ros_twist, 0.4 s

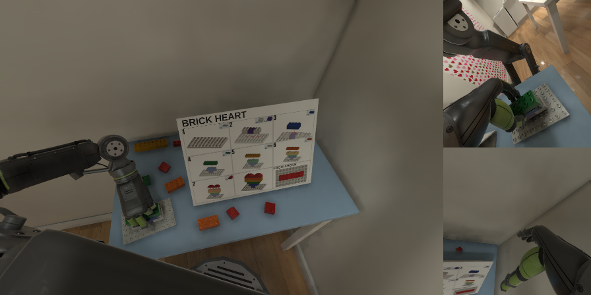R 585 -109 550, -1 0 -100, 100 0 -1, 96, tips 15 -12 123, 21 106 124, 4 106 125, -13 107 122, -28 104 102. L 220 293 60, 1 -8 -100, 81 59 -4, 27, tips 15 -24 124, 23 -66 125, 6 -66 124, -10 -43 56, -22 -42 50. Base. Camera 94 20 651, 58 15 -80, 25 -97 0

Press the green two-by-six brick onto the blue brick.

right_twist: {linear: {x: 0.000, y: 0.000, z: 0.000}, angular: {x: 0.00, y: 0.00, z: 0.00}}
right_gripper: {position: 0.096}
right_thumb: {thumb_x: 0.000, thumb_y: 0.000, thumb_z: 0.000}
right_index: {index_x: 0.000, index_y: 0.000, index_z: 0.000}
right_middle: {middle_x: 0.000, middle_y: 0.000, middle_z: 0.000}
right_ring: {ring_x: 0.000, ring_y: 0.000, ring_z: 0.000}
right_little: {little_x: 0.000, little_y: 0.000, little_z: 0.000}
left_twist: {linear: {x: -0.003, y: -0.001, z: -0.017}, angular: {x: 0.00, y: 0.00, z: 0.00}}
left_gripper: {position: 0.011}
left_thumb: {thumb_x: 0.007, thumb_y: -0.058, thumb_z: -0.028}
left_index: {index_x: -0.004, index_y: 0.030, index_z: -0.013}
left_middle: {middle_x: 0.000, middle_y: 0.030, middle_z: -0.015}
left_ring: {ring_x: 0.000, ring_y: 0.000, ring_z: 0.003}
left_little: {little_x: 0.000, little_y: 0.000, little_z: 0.000}
cmd_vel: {linear: {x: 0.000, y: 0.000}, angular: {z: 0.000}}
